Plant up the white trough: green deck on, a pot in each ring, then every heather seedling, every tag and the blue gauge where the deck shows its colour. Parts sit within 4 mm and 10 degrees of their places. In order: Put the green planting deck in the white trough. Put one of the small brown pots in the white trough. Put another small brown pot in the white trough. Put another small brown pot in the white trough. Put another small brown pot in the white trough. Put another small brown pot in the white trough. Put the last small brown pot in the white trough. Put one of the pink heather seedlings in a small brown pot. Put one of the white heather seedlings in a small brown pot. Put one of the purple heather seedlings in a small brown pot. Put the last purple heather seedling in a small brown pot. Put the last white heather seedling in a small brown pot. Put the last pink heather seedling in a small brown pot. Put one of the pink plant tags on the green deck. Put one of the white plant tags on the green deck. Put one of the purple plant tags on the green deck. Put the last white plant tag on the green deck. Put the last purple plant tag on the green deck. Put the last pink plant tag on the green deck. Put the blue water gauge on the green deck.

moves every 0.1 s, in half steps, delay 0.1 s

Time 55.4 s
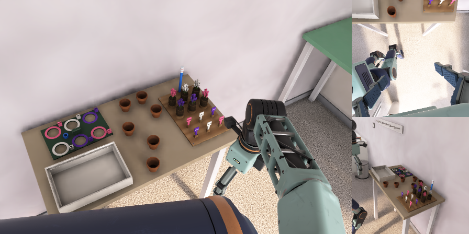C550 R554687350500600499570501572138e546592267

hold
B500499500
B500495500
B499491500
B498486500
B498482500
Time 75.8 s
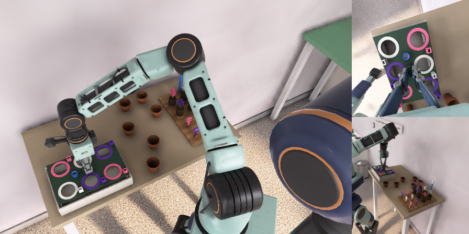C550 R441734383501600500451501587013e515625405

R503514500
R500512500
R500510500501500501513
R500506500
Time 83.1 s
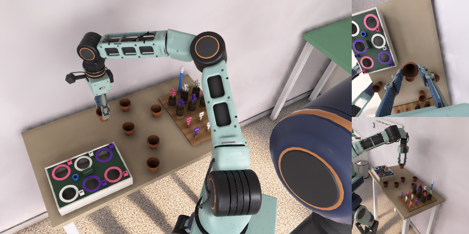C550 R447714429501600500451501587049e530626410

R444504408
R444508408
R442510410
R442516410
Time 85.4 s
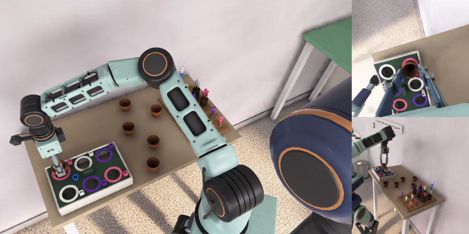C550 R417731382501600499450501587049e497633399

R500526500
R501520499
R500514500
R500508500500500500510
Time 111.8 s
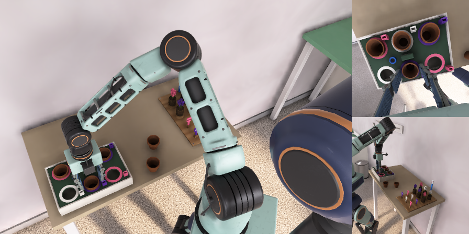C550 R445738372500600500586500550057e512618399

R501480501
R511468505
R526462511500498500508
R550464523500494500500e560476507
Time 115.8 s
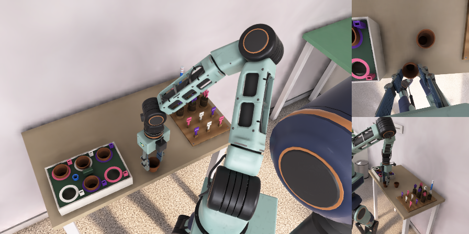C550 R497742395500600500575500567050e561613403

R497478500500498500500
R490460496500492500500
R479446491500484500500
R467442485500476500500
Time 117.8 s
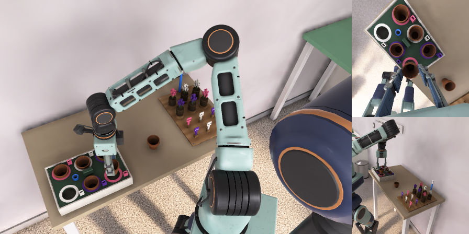C550 R462726381501600500490500600050e536619407

R501504499500498500500
R501500499
hold
hold
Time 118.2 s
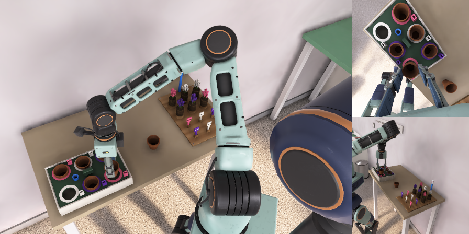C550 R462727381500600500489500599050e536619408

hold
R500508500
R500514500
R500520500
R501524501
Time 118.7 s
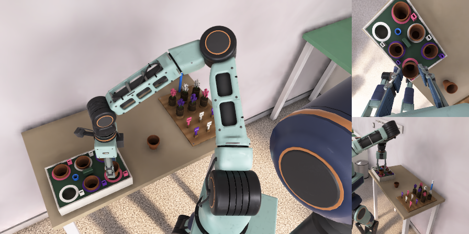C550 R462729381501600500490500599050e536620408

R500528500
R500528500
R500524500
R500518500
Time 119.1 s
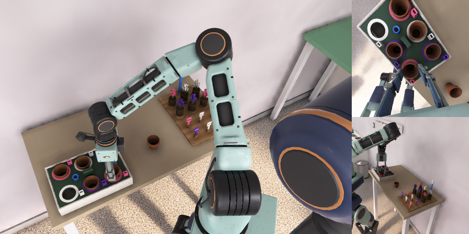C550 R462735381501600500490500599050e533623409

R500514500
R500510500500500500510
R500504500500500500507
hold
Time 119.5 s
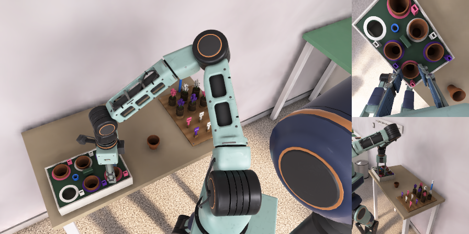C550 R462738381501600500490500599050e532624410

hold
hold
hold
R500490500
R503478503
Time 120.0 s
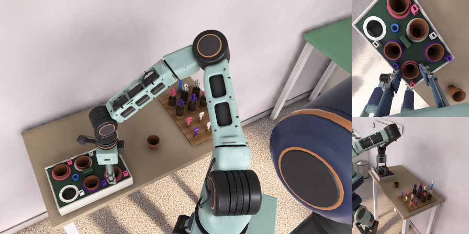C550 R462737381500600500490500599057e532624410

R512466514
R523458528500500500508
R541462550
R557470570
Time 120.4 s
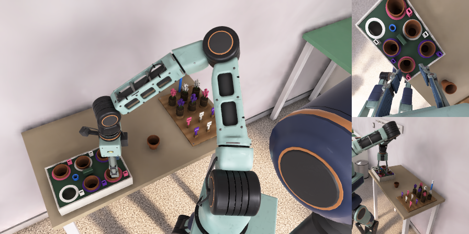C550 R466730386500600500489500599059e538620409

R567482580e590498497
R569494581e585508498
R568502583e576512495
R566510579e566514494
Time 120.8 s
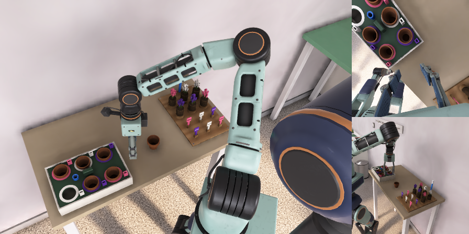C550 R482727405500600499489501599065e562620407

R560518570
R550524561
R538530547
R528534535
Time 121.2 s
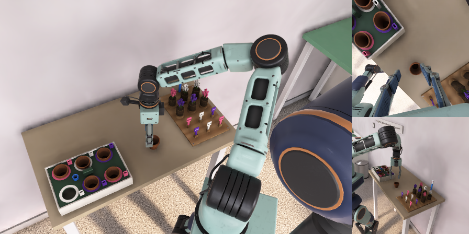C550 R493731418500600499490501599065e570623407

R513528518
R504522507
hold
R500502500
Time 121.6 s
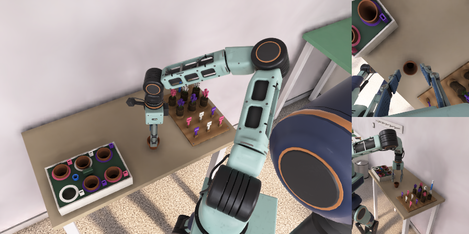C550 R495737421500600499490501599065e572627408

R500500500
hold
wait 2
R500508500
R501516499
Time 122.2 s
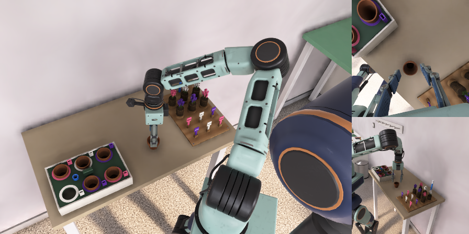C550 R495737421500600500490500599065e572627408

R501520499
R501520499
R500516500
R500512500
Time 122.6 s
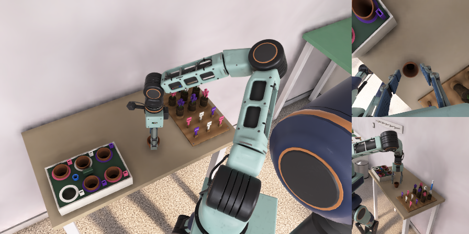C550 R496741421500600499490501599065e571629409

hold
hold
R500500500500500500479
hold
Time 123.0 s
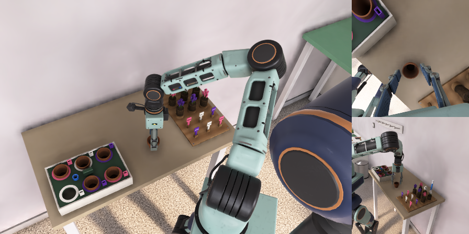C550 R496742421500600499490501599065e571630410

hold
hold
hold
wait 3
R500490500
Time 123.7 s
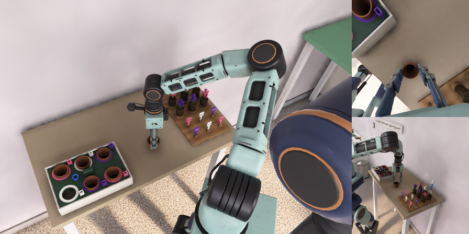C550 R496742421500600499490501599050e571630410

R497476497
R484460485
R465450470
R446450455500500500500
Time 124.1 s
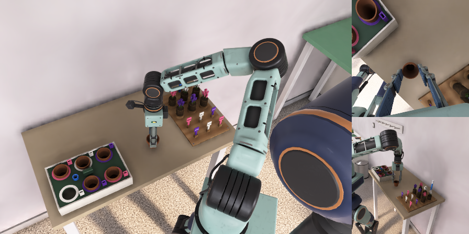C550 R494737420500600500490500599050e571627408

R430452443e449478501
R423458433
R419464429
R419470429
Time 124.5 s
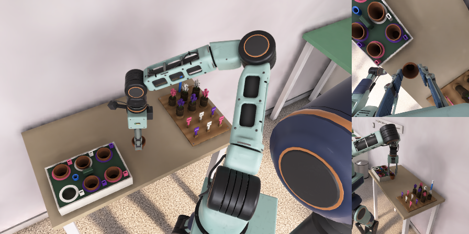C550 R480727408500600500490500599050e560621408

R420474430
R419478429
R416482426
R416486426e412506491
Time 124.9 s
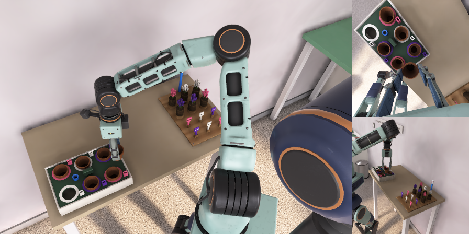C550 R462721392501600500490500599050e541618407

R417490427
R417496427
R420502430
R429510436
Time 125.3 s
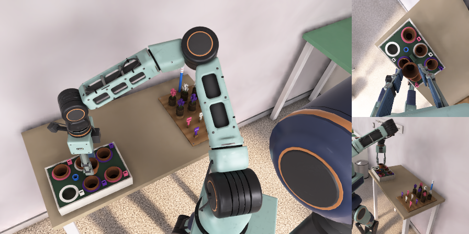C550 R444719376501600500490500599050e521619404

R439518445
R452524460
R467530471
R483528484
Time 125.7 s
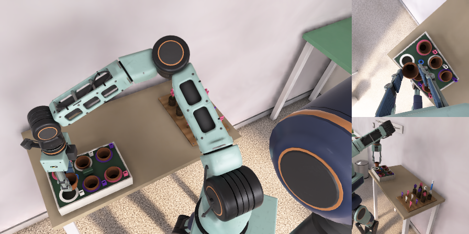C550 R430722364501600500490500599050e504623399

R494520495
R500510500
hold
hold
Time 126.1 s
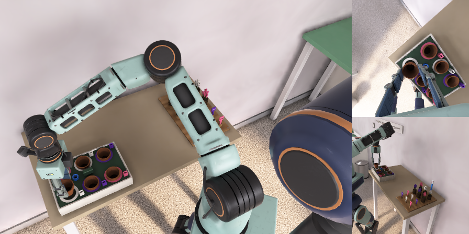C550 R428727362500600500490500599050e501626398

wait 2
R500508500
R500516500
R500520500
R500522500
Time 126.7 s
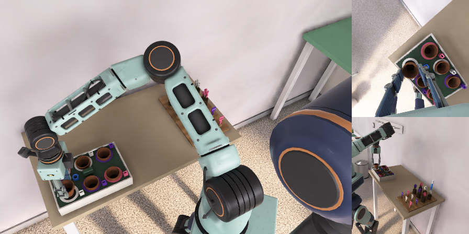C550 R428729362500600500490500599050e500627398

R500528500
R500530500
R500526500
R500520500
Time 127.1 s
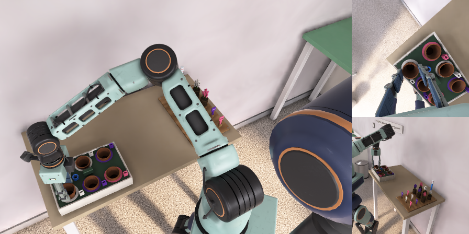C550 R428734362500600500490500599050e499629399

R500514500
R500508500500500500510
R500504500500500500507
hold
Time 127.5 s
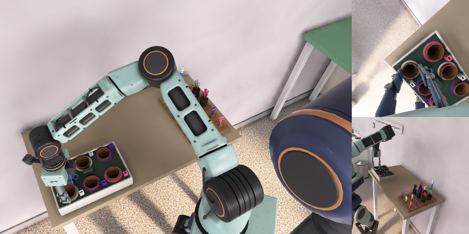C550 R428738362501600500490500599050e498631399

hold
hold
hold
R500490500
R501478501
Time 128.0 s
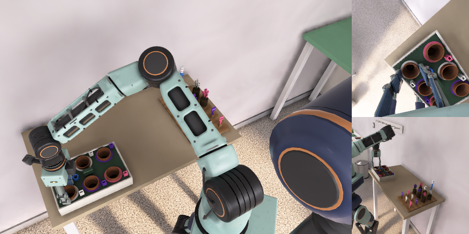C550 R428738362500600500490500599057e498631399

R509464511
R519452526500502500491
R535448547500504500500
R550452564499504499500e572474526
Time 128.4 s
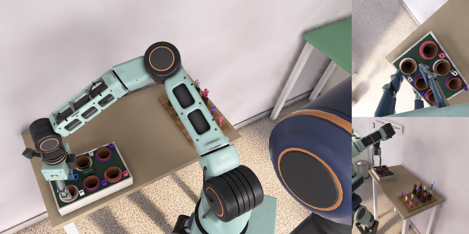C550 R430730365500600500490500600057e503627399

R557460576499504499500e579480527
R560468582501504499500e583480523
R560472582501504499500
R560476582499504499500
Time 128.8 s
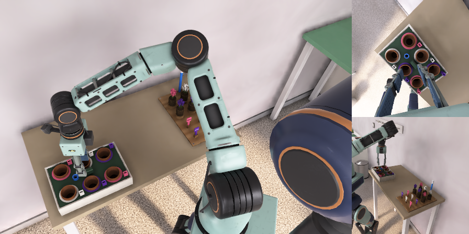C550 R442721381500600500493500600048e520621405

R562480586500504500500
R563482584501504499500
R563484584501506499500
R563486584
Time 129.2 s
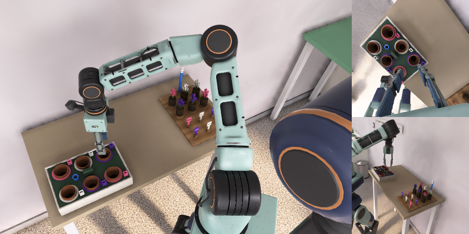C550 R457716401500600500497500600048e542618407

R563488584500504500500
R563488584500506500500e561508502
R563490584e555512503
R562492583501504499500e550510500
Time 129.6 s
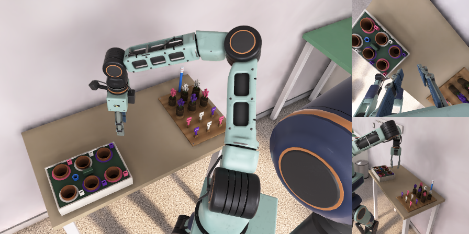C550 R469713417500600499500501600048e553619408

R562494583501506499500
R565494586
R563496584501504499500
R565498586501506499500
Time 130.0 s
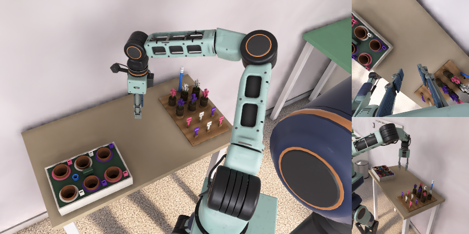C550 R485712438500600499503501600048e565622408

R563498584
R562500583500504500500
R562504583500506500500
R560506582
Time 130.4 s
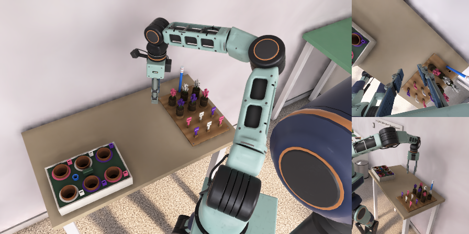C550 R497711454500600499507501600048e570625408

R556510575503504500500
R547512564
R538516550501502499500
R528518537501502499500
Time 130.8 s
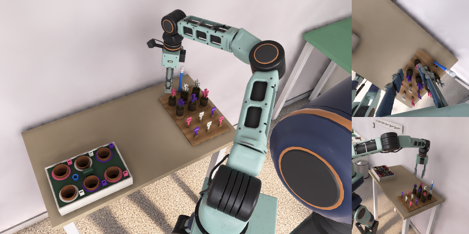C550 R510713470499600499510501600048e572631410

R513518521
R507516510
hold
hold
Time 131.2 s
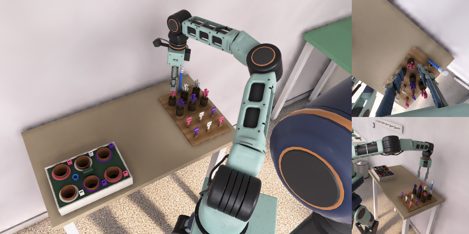C550 R514717476499600499510501599048e571634412

R500500500
hold
hold
R500508500
R500518500
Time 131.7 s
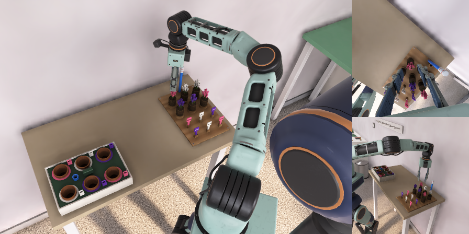C550 R514718476500600499511501599048e571634412

R499536501
R499548501501502499500
R499556501
R500558500500500500500
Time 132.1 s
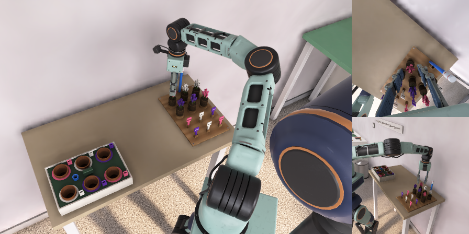C550 R514726476500600500511500599048e571638413

R500548500e493510504
R500536500e492502503
R499524499
R500520500
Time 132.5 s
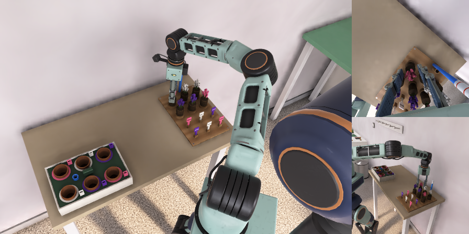C550 R514736476500600499511501599048e570641414

R501514501
R501506501
R500502500
R500502500500500500485
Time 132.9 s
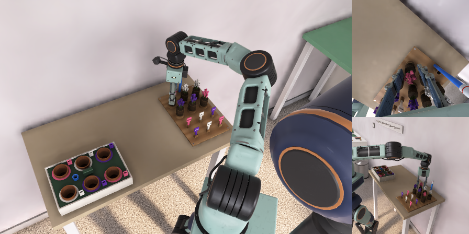C550 R514739476500600499511501599048e570643415

hold
hold
hold
hold
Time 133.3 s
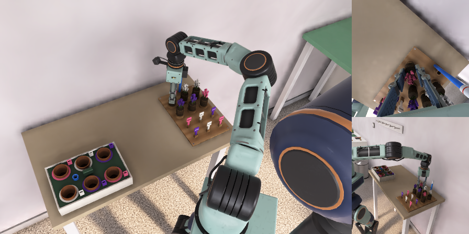C550 R514739476500600499511501599034e570643415

hold
R500490500
R499478499
R497464497
R494454495
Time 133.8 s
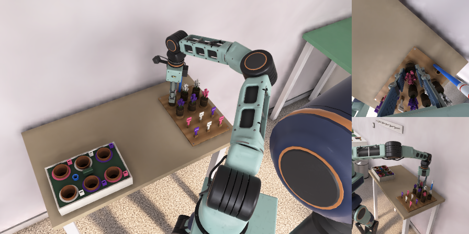C550 R514737476500600499511501599033e570641414

R480450478500498500500
R461448460
R443454444500496500500
R432462436
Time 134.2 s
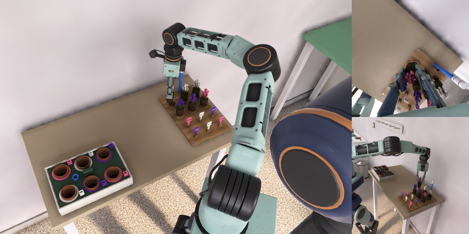C550 R509726471500600500510500599033e569634412

R427470431500496500500
R424474429499494501500
R424480426497494500500
R426484427
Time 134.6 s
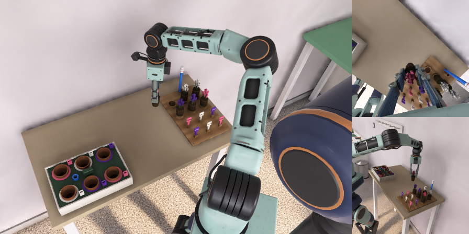C550 R494719457500600500507500600033e564627410

R424486426500496500500
R424488426499494501500
R426490427499494501500
R426494427
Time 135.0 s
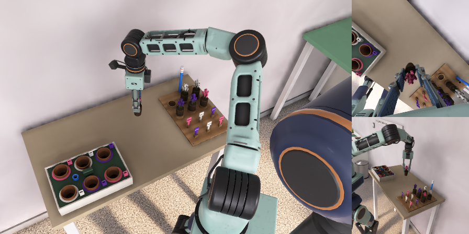C550 R477716440500600500503500600033e555622409

R426494427500496500500
R424494426499494501500
R424496426499494501500
R426500427
